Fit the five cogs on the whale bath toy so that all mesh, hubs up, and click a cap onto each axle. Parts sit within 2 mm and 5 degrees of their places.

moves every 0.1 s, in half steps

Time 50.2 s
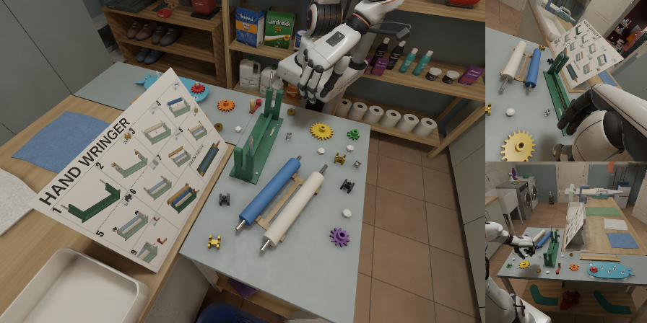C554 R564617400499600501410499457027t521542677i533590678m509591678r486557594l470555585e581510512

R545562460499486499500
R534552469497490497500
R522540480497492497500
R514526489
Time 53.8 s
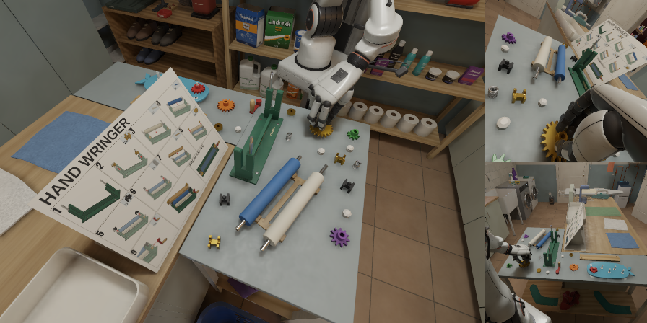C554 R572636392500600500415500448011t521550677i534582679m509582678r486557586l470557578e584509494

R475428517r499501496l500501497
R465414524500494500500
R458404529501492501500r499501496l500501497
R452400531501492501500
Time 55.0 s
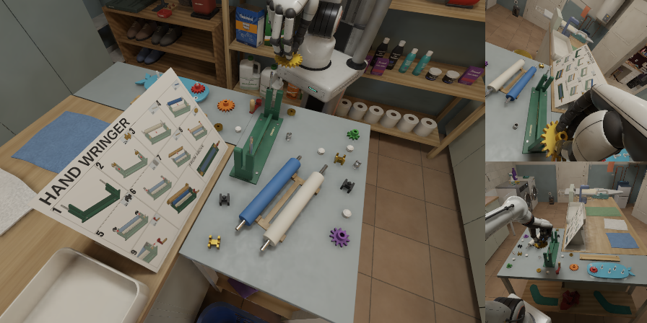C554 R533583412502600500426501433011t521550677i534582679m509582678r486560580l469560573e597516533

R394484536501492504500
R396506535501490504500
R396520535500490503500
R398534535500490503500
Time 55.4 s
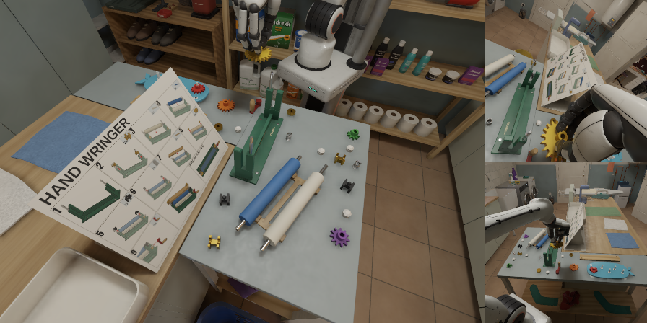C554 R510585420502600500431501428011t521550677i534582679m509582678r486560580l469560573e603514521

R400544536500490503500
R403548536500492503500
R404550535500492503500
R405552536501494504500
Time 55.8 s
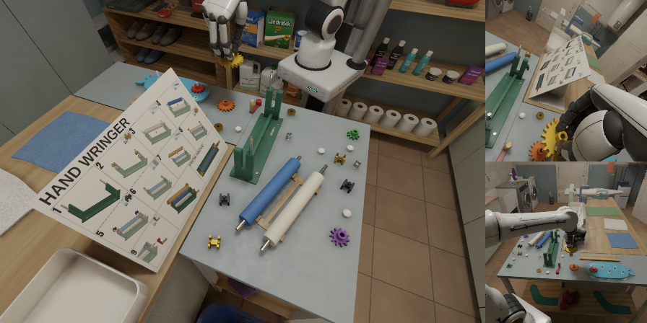C554 R489595427501600500436501423011t521550677i534582679m509582678r486560580l469560573e595510507

R405552536501494504500
R408552536500494503500
R407554535500494503500t503518494r500501499
R410554535500494503500
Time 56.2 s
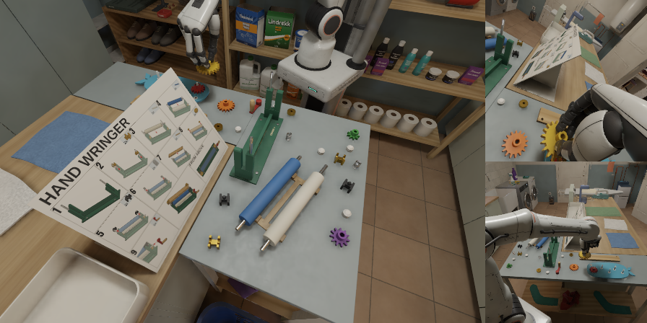C554 R468606435501600500440501420011t521550677i534582679m509582678r486561580l469560573e578509498

R410554535500494503500
R408554536500494503500
R411554533501494501500
R424550529501496501500
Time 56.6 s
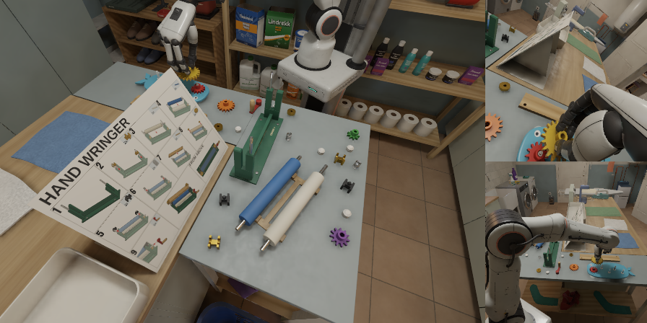C554 R448618442501600500444501417011t522550677i534582679m509582678r486561579l469560572e558513494

R437546524500496503500
R456536516
R475528509500498503500
R489514503
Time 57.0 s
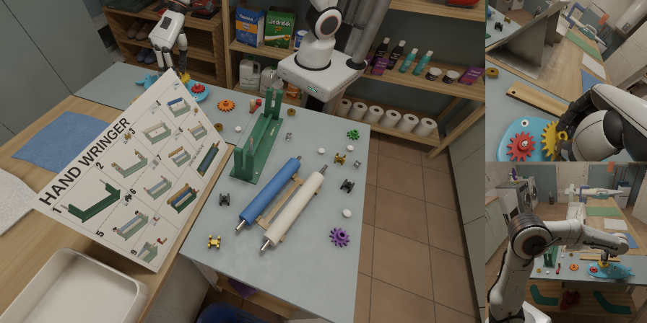C554 R439625446500600500446500416011t522550677i534582679m509582678r486561579l469560572e545517493

hold
hold
hold
hold
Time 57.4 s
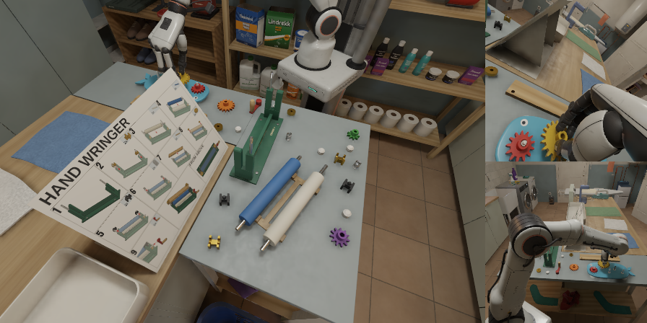C554 R439625446500600500446500416011t522550677i534582679m509582678r486561579l469560572e545518493

R503500500
R504500499
R506500500
hold
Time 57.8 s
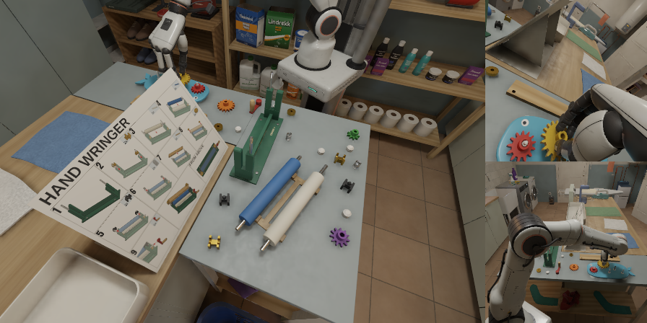C554 R439625446500600500446500416011t522550677i534582679m509582678r486561579l469560572e545517493

R503498500
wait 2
Ri497489496m499493497
R501500499499498499500
R501504496499496496500
R501508499499496496500
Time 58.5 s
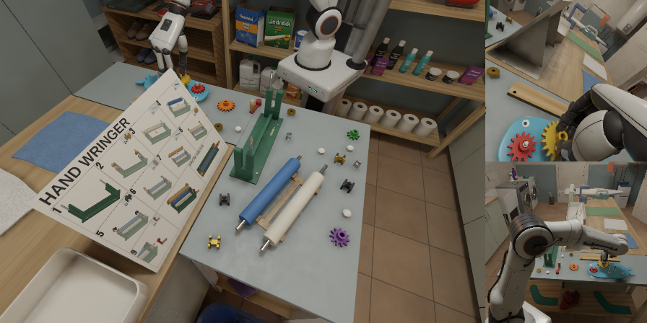C554 R439626445501600500447500415011t522550677i534582679m508582678r486561579l469560572e544518493

R500508500497496497500
R500506503497496497500
R501508501
R503508500
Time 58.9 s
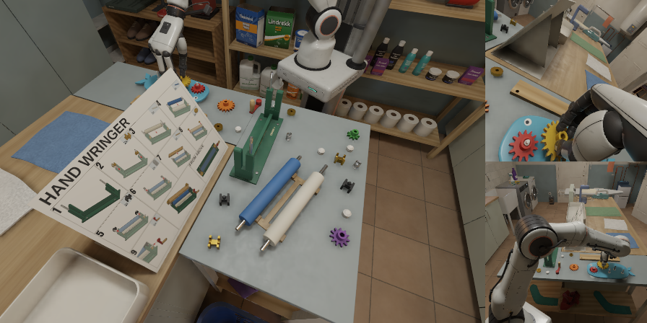C554 R439628445504600498449500414011t522550677i534582679m508582678r486561579l469560572e541519493

R503508500
R503508500
R501510501
R501508501
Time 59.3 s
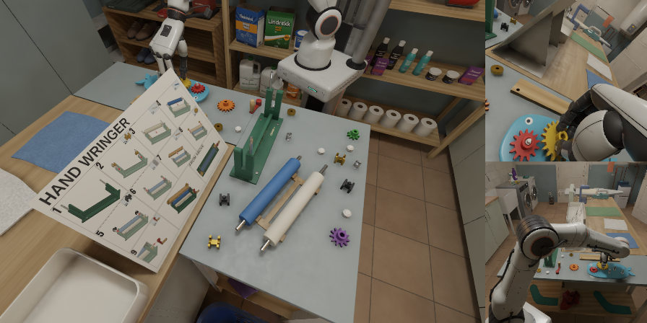C554 R439631445504600498449500414011t522550677i534582679m508582678r486561579l469560572e541520493

R503508500
R503508500
R501508501
R501508501
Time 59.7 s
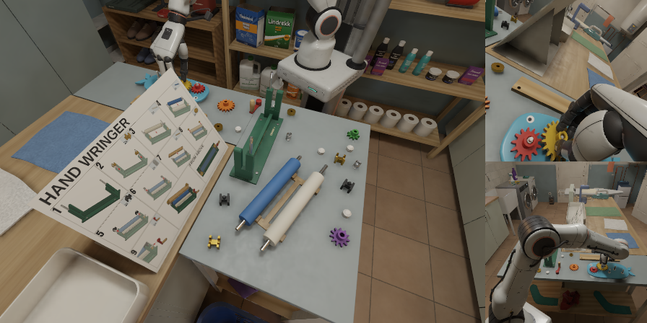C554 R439633445504600498449500414011t522550677i534582679m508582678r486561579l469560572e540520493

R501508501
R501508501
R501508501
R503508500t501517495m500494498
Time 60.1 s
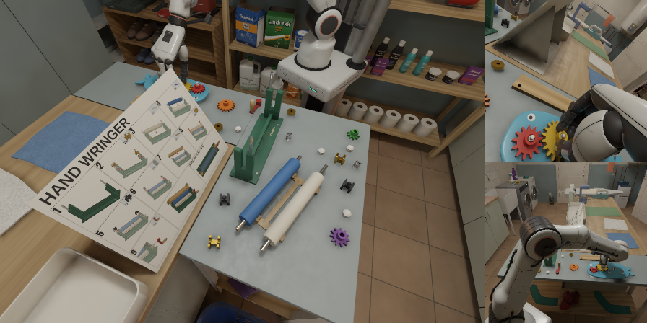C554 R439635445504600498449500414011t522550677i534582679m508582678r486561579l469560572e539521493

R503506500
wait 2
Rt501510497i499494498m500497498
R501498501t500501500i500499500m500499500
Rt500499500i500501500m500501500
Rt500498500i500502500m500502500
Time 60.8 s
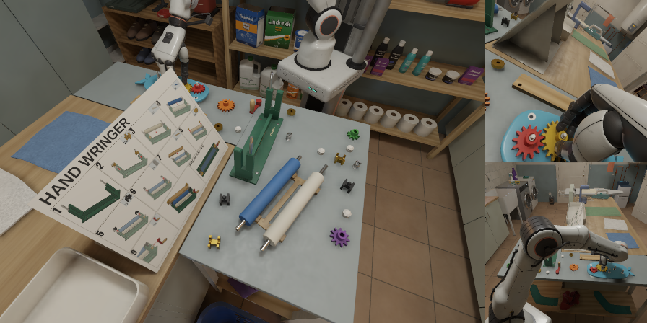C554 R439636445503600498449500414015t521548677i534584679m509583678r486561579l469560572e538521493

Rt500498500i500502500m500502500
Rt500498500i500503500m500503500
Rt500493500i500508500m500507500r500499502l500499502
Rt500493500i499509499r500497509l501497507
Rt500493499i500504499r500499507l500498505
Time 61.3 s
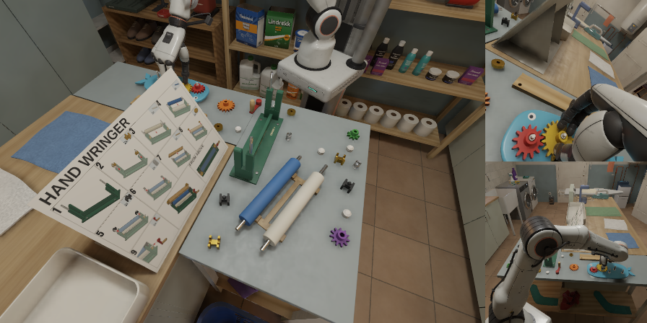C554 R439636445504600498449500414027t521542677i534591678m509590678r486559582l469558575e538521493

R500496500r500499504l501498507
Rt501500500r500500503l500500504
Rt500502500i500499500l501500502
Rt500503500r500500503l500500502
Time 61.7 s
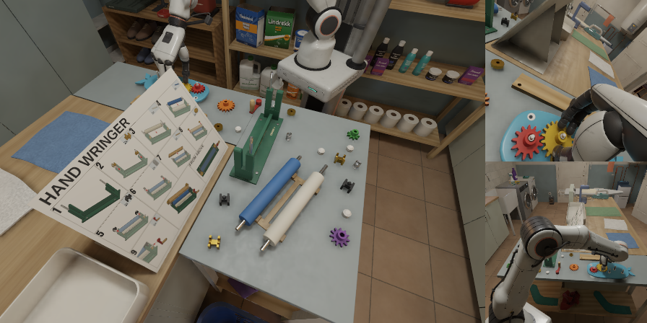C554 R439636445504600498449500414030t521540676i534591678m509591678r486558589l469557581e538521493

Rt500502500r500500503
R506490500
R510474499r500500503l501499501
R520456494500498500500r500499502l501499501
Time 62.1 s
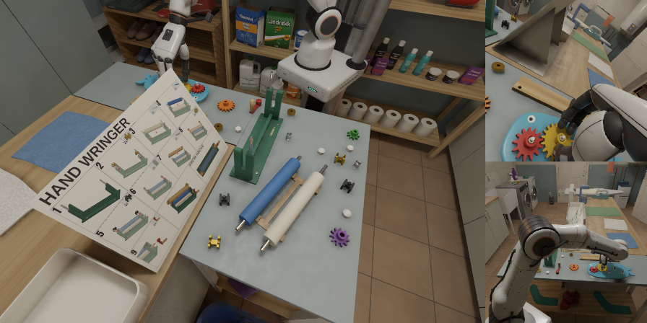C554 R440632444503600498449500414028t521542676i534591678m509591678r486558592l469556583e540520493

R535446487l501499501
R552438481r500499501l501500501
R566430475
R573430471500498500500
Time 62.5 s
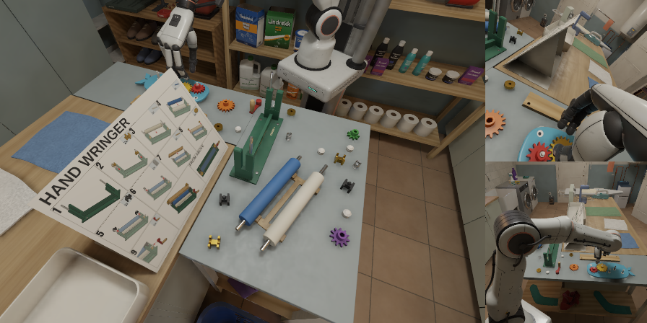C554 R452619440503600498450500414028t521542676i534591678m509591678r486557594l470556584e553514494

R580434470
R583436467501496499500
R585438465
R585442465
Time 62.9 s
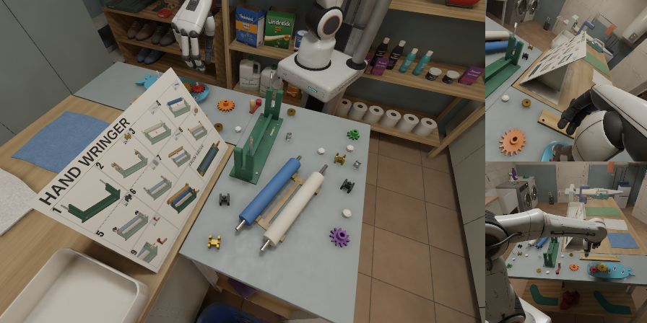C554 R470605433502600499451500413028t521542676i534591678m509591678r486557594l470556584e571510496

R587444465500498497500
R589448464500496497500
R589452464
R590456463500496500500
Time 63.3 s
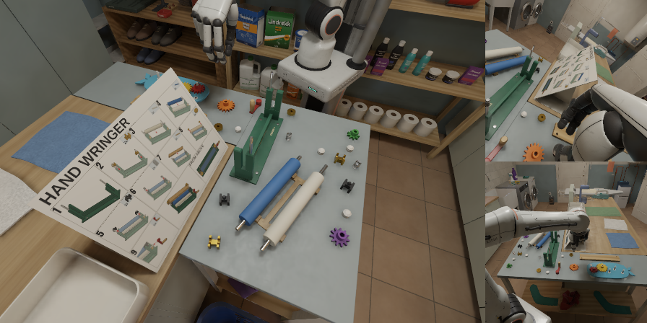C554 R489594425502600499453500412028t521542676i534591678m509591678r486557594l470556584e587509502

R592460461
R594466461500496497500
R596474460500496497500
R597480461
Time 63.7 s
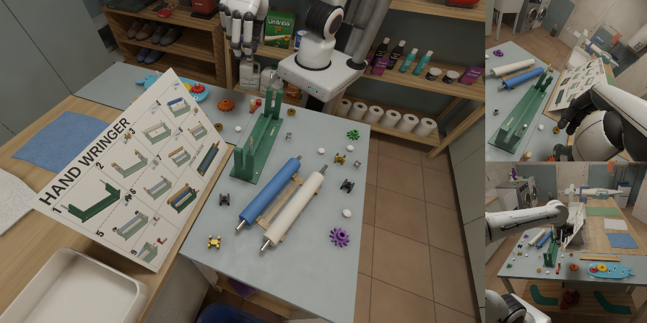C554 R509588416501600499455500411028t521542676i534591678m509591678r486557594l470556584e598511512

R599488463500496497500
R599494465
R599502465499496499500
R600510467
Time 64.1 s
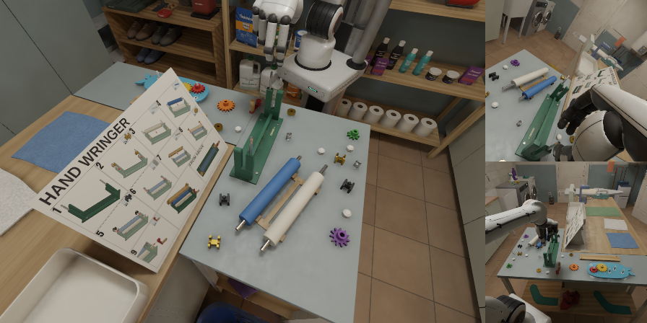C554 R531587408500600500456500410028t521542676i534591678m509591678r486557594l470556584e601514523

R599518468
R597526470500496497500
R595532470
R593540471
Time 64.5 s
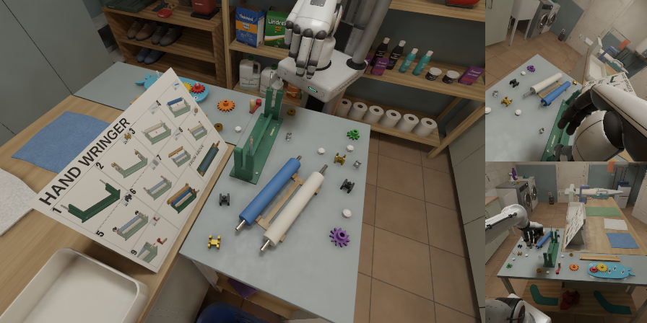C554 R552593402500600500458500409028t521542676i534591678m509591678r486557594l470556584e594515531

R593548471500496497500
R590552474
R587556474
R583560475497498497500
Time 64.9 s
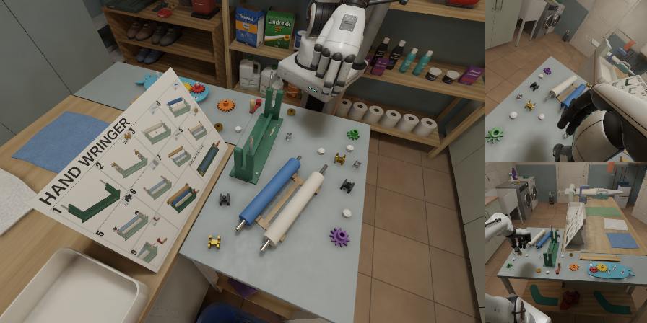C554 R572605396500600500459500409028t521542676i534591678m509591678r486557594l470556584e584514529

R580564475
R580566478500498497500
R580568478500496497500
R572564478
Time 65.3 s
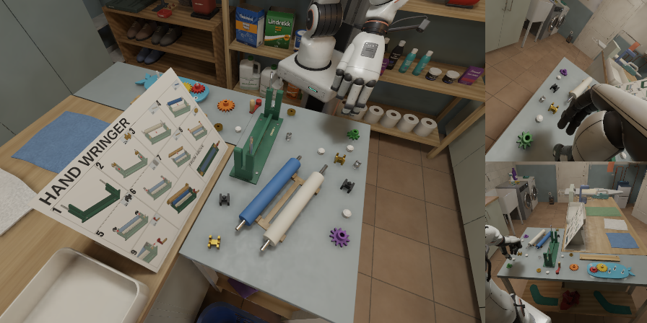C554 R590619391500600500461500408028t521542676i534591678m509591678r486557594l470556584e580511517

R559560483499498499500
R544550487
R528540491
R514526497
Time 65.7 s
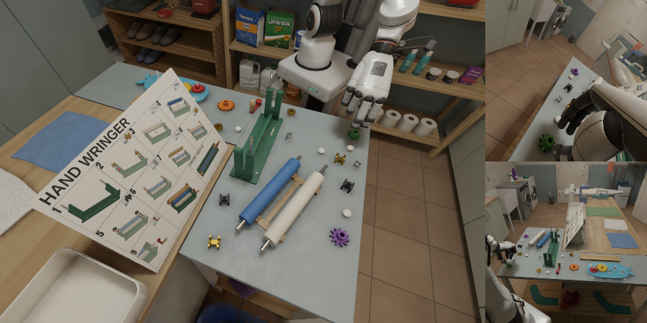C554 R599629388500600500461500408028t521542676i534591678m509591678r486557594l470556584e581509504

R504510501
hold
hold
hold
hold
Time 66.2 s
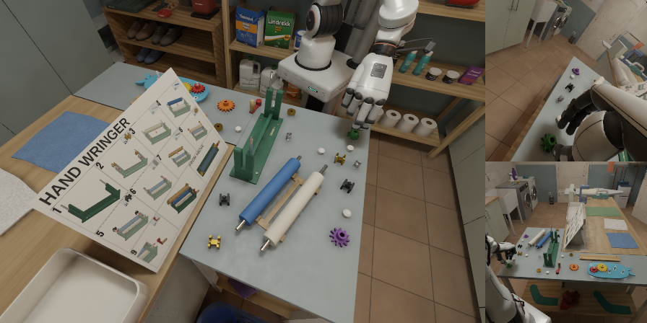C554 R599630388500600500461500408028t521542676i534591678m509591678r486557594l470556584e582509504

R496500501
hold
hold
hold
R501514499
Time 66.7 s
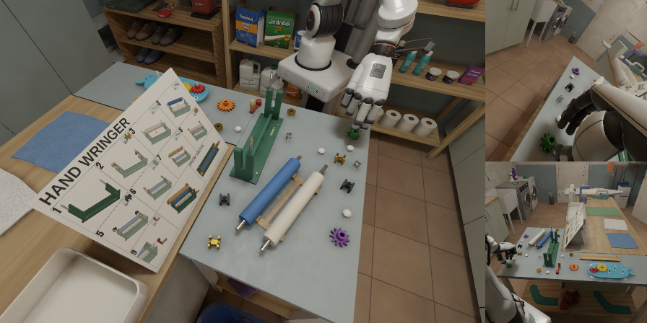C554 R599630388500600500461500408028t521542676i534591678m509591678r486557594l470556584e582509504

R504530496
R504540499
R503540500500500500500
R500532500
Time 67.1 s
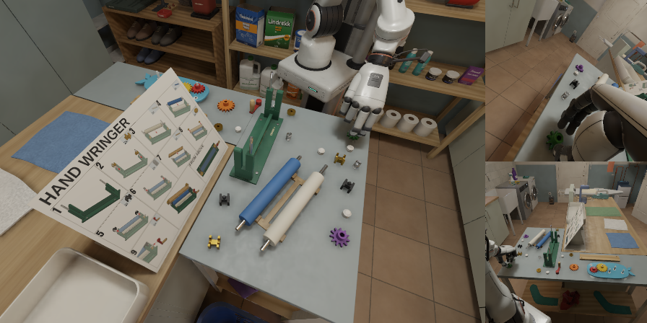C554 R600638387500600500462500408028t521542676i534591678m509591678r486557594l470556584e584509497

R499520501
R497508503
hold
hold
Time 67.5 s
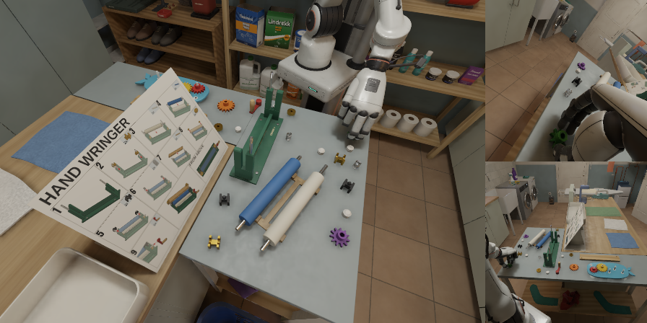C554 R599641387500600500462500408028t521542676i534591678m509591678r486557594l470556584e584509495

hold
Rt500504500i500496500m500495500
hold
Rt500504500i500496500m500495500
Rt500504500i500496500m500495500
